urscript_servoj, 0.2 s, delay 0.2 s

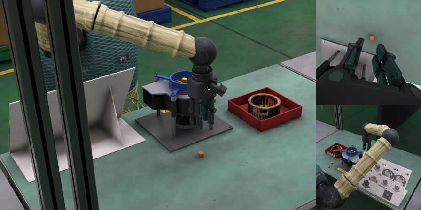R joints 129 27 47 93 -55 -70 53, 790 -125 134, -1 0 -100, -11 -99 0, 32. Torso joints 508. Base. Camera 1816 -1129 987, -68 55 -49, 65 76 -4
servoj([2.2473, 0.4774, 0.8289, 1.6317, -0.9581, -1.2192, 0.9211])
rq_move(182)
set_torso([0.508])
set_base([0.000, 0.000, 0.0000])

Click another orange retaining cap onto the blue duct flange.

servoj([2.1777, 0.4799, 0.7874, 1.6453, -1.0187, -1.1277, 0.9305])
set_base([0.000, 0.000, -0.0002])
